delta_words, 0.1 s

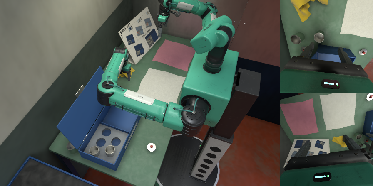R 146 887 1235, 0 100 0, -38 0 -93, 110. L -122 1106 1013, 0 100 -1, 93 0 -38, 80. Base. Camera 2135, -1 78 62, 100 1 0

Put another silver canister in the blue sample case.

R right 0 L left 2 down 4 B500500500
